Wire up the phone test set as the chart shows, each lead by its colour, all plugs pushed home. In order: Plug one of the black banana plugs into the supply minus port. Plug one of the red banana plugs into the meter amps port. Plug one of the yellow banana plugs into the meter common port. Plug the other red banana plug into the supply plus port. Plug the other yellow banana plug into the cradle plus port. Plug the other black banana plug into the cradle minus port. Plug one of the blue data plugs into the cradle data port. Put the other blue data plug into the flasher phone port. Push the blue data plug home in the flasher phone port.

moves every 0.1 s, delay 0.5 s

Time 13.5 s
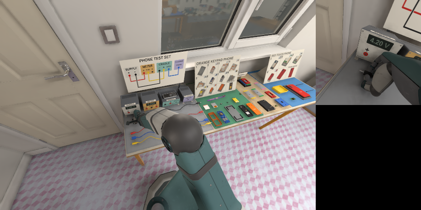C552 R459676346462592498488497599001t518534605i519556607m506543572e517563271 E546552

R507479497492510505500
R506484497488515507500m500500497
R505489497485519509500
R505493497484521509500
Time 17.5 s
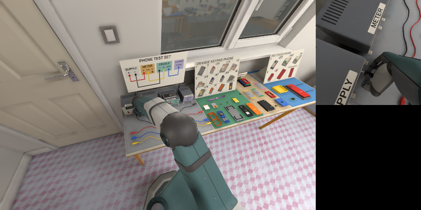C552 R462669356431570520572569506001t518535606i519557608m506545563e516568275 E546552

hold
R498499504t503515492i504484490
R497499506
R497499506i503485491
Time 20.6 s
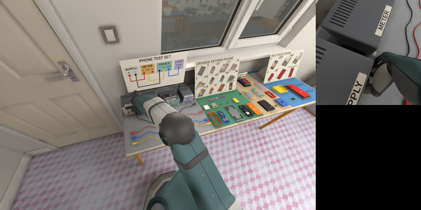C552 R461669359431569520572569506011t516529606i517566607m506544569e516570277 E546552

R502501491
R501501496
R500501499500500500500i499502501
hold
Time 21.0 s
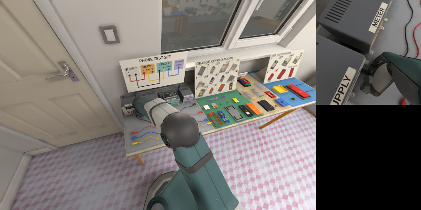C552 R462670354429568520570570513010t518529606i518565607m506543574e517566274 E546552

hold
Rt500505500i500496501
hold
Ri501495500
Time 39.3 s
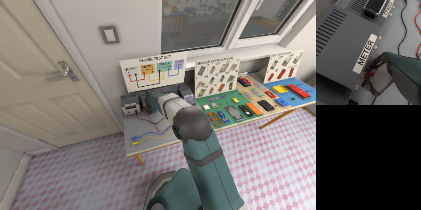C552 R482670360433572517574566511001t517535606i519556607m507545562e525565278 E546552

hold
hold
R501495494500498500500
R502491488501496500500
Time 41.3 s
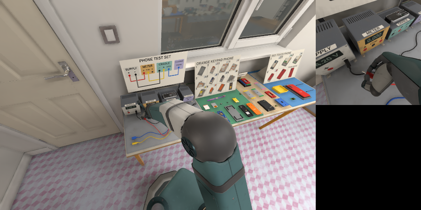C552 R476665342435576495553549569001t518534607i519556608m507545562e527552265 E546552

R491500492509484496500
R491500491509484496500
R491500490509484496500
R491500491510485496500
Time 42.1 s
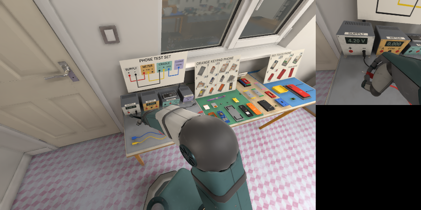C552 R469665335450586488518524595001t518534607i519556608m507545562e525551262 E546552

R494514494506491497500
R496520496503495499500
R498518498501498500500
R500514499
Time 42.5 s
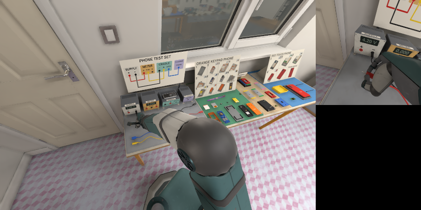C552 R466666332459591490497509600001t518534607i519556608m507545562e524550260 E546552

R501507500
hold
R500500500500500500500
R500500500
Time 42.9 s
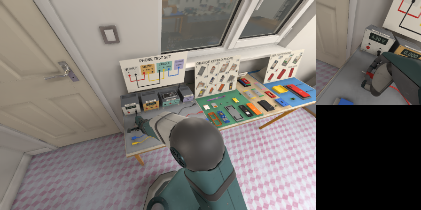C552 R464673330464593493486502599001t518534607i519556608m507545562e521553262 E546552

hold
Rt501504498i501497499
Rt500501500i500499500
Rt500499500i500501500
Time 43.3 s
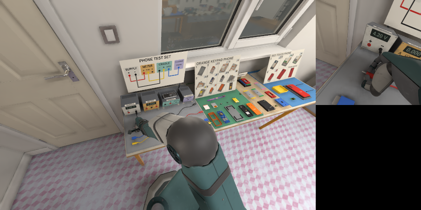C552 R464676330464593493486502599001t518534607i519556608m507545562e519555264 E546552

Rt500496501i499503499
Rt500495501i499505499
Rt500493500i499509499m500499505
Rt499492500i499507500m500498507
Rm500499508
R500499500t499499500m500500506
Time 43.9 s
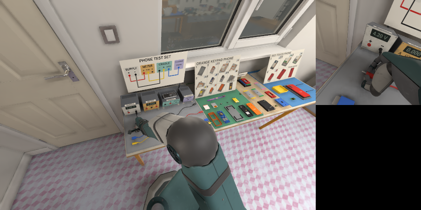C552 R464676330464593493486502599003t518533607i518558608m507545562e519555264 E546552

R500493500t500501499m500500505
R500486500t500503499
R500481500
R500479500t500502500
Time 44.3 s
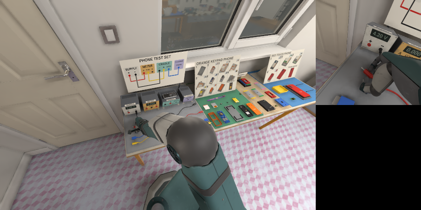C552 R464676330464593493486502599013t518527607i518565607m507544566e519555264 E546552

R500481500
R501486499
R500493499
hold
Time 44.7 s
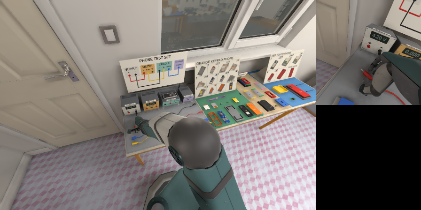C552 R464673330464593493486502599014t517526606i517566607m507543573e520553263 E546552

hold
hold
R509501493501500500500
R517502487
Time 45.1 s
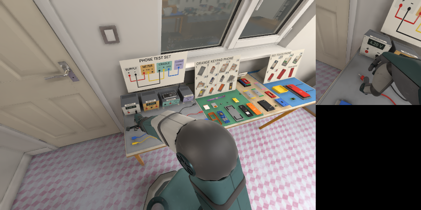C552 R464665330464593493486502599012t517527606i517566607m507543574e523549259 E546552

R518501485501500500500
R514502488501500500500
R508502493
hold
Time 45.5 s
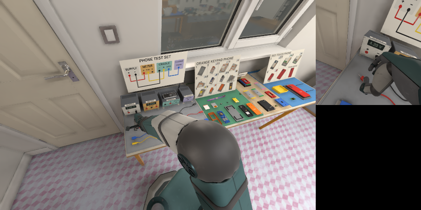C552 R465665329464593493486502599012t517528606i517566607m507543574e523549258 E546552

R500500499500500500500
R500500500
hold
R498502502500501501500
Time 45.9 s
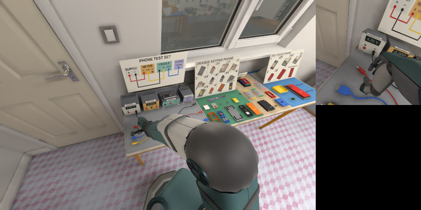C552 R471665324464593495486500599012t517528606i517566607m507543574e526546256 E546552

R494504505499503503500
R491506507499504505500
R490507508499505506500
R489509509499506506500
R489511510499506506500
R491513508499504505500
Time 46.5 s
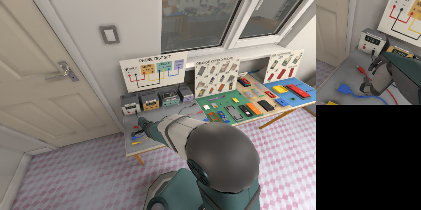C552 R471666324463593495487500599012t517528606i517566607m507543574e526546256 E546552

R495514505500503503500
R498512502
R500509500
R501505500
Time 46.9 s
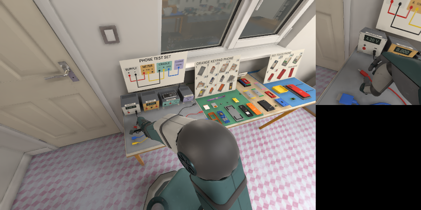C552 R466669328455589497495501600012t517528606i517566607m507543574e522552261 E546552

R501502500500500500500
hold
Rt500502499i500498499m500500499
Rt500505499i501496499m500500497
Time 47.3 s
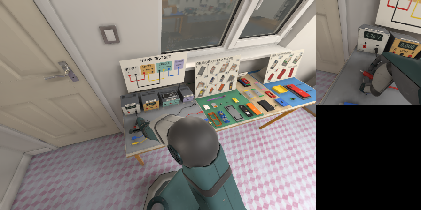C552 R464675330451587498498502600012t517528606i517566607m507543574e519555264 E546552

Rt500507497i501493497
R500499500t500508497i501492497m500500497
R500493501t501507498m500500497
R501486502500501500500t501505499i501496499m500500497
R504477503499502501500t501502500i500498501m500500497
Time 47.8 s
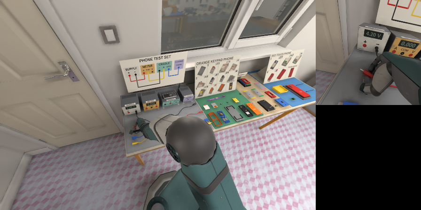C552 R464676330451587498498502600010t517529606i518565606m507543573e519556265 E546552

R506471505498504502500t500500501i500499501m500500497
R510473508493510505500i500498500m500500497
R513479510488517508500t500502500i500497500m500500497
R515487511485522510500
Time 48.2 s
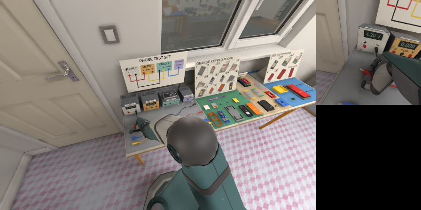C552 R464674330451587498499502600001t518535604i519560605m507543569e519555264 E546552

R516494510484524510500t500504499i500497499m500501498
R517499510485524510500
R517501509485525510500t500504498i501496498
R516502509485525510500t501505498i501495498m500501499
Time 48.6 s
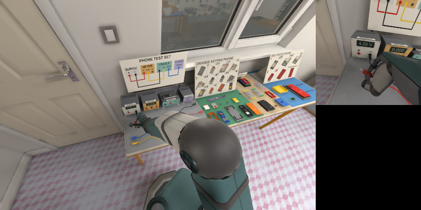C552 R467663333446584498510509599001t518535605i518559606m507543565e524549259 E546552

R516502509486525509500t501506497i501494497
R517503509486526509500i501493497
R516503510486526508500t501507496i502492496
R514504513487525507500
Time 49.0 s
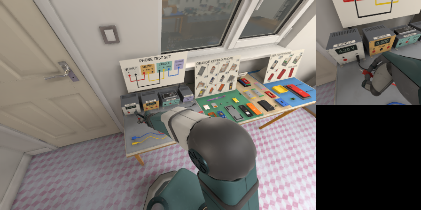C552 R473660337433574502540535585001t518536605i518559607m507544563e528547259 E546552

R512506515489524507500t501509496
R508509519491520505500
R504512522494515503500
R500512520497509502500
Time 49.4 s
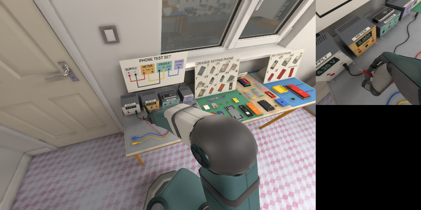C552 R480661341425565515561558554001t518536605i518559607m507545562e530548260 E546552

R498509515
R499504508t500507497i500493496
R500501502500500500500t501506497
Rt500503499i499496498
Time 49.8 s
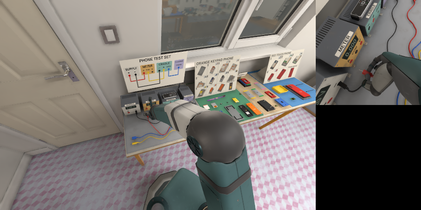C552 R484664349427562529568570523001t518536606i520558607m507545562e529551265 E546552

Ri500496498
hold
hold
R500500501498499499500
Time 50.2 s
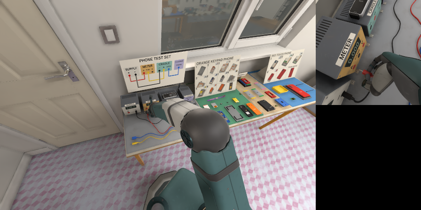C552 R483667354428561532568571518001t518536606i519558607m507545562e528556270 E546552

R500500502496498497500
R500501503494496495500
R500502503493495495500
R500502504492495495500
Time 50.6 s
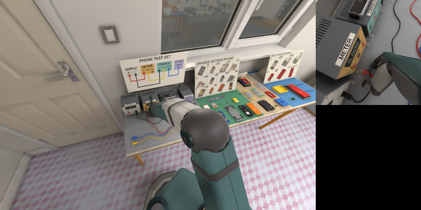C552 R483667354428561532568571518001t517536606i518558607m507545562e528556270 E546552

R499501505492495495500
R498500507494496496500
R498501508496498498500
R499501507498499499500
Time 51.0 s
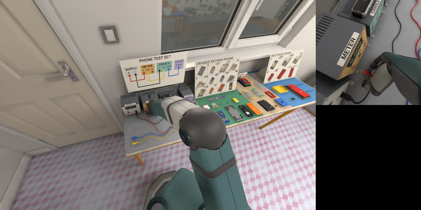C552 R483668355430568523572568515001t517536606i518558607m507545562e527558272 E546552

R499500506
R499499505
R499500505
R499500505
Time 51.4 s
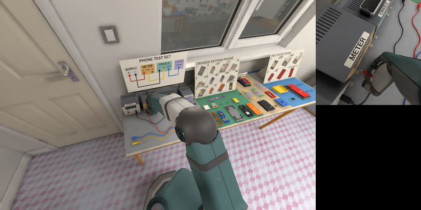C552 R483669357433573513575565513001t517536606i518558607m507545562e526562275 E546552

R498500505t502505498i501495497
Ri501494497
Rt501507497i501493497
Rt501508496i501493496
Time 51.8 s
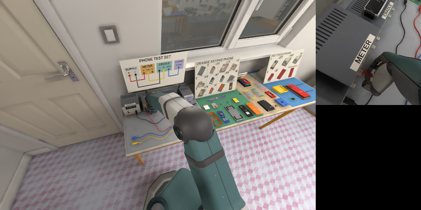C552 R482669359434574512575565513001t517536606i518558607m507545562e526564277 E546552

Rt502509496i502492496
R500499500
R502499494501500501500
R504497488501501501500t501509495
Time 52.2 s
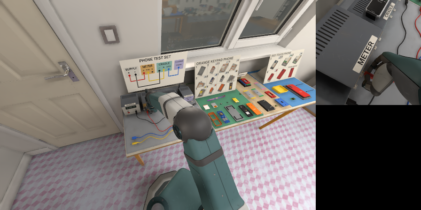C552 R482669361434574512575565513001t517535606i518558607m507545562e525565278 E546552

R504495485t501506497i500494497
R503495487t501503498i500497498
R502497492
hold
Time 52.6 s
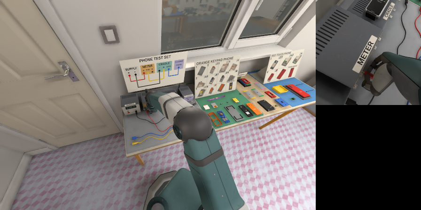C552 R483669359434574513575565513001t518536606i520558607m507545562e526564277 E546552

Ri500497499
hold
R500500501
R499502505
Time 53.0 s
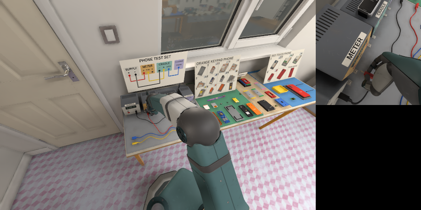C552 R484667354433573514575565513001t518535606i519558607m507545562e527560274 E546552

R498503509
R498503510
R498501510
R498500508500500500500
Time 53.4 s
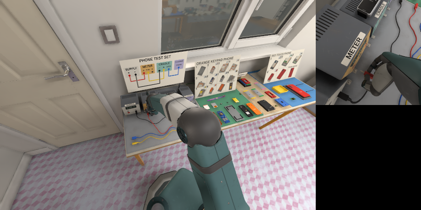C552 R484667355433573514575565513001t518535606i519558607m507545562e527560274 E546552

R498500506
R499500505
R499500505
R499499505t501505498i501496498
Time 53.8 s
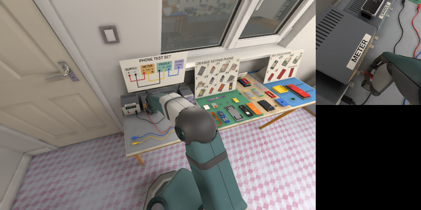C552 R483668358434574513575565513001t518535606i519558607m507545562e526563276 E546552

R499499504i501495498
R499499503t501507497i501494497
Rt501508496i501493497
Rt501509495i501492496
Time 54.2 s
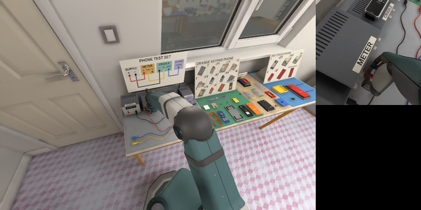C552 R482668361434574513575565513001t518535606i519558607m507545562e526565278 E546552

Rt502510495
hold
R499500499
R501499494500501500500
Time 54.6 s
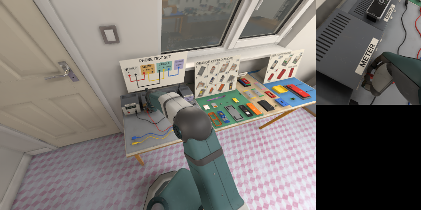C552 R482668362434574513575565513002t517535606i519558607m507545562e526566278 E546552

R504498488499502500500t501508496i501493497
R505496486t501505497i501496498
R503496488
R502497493
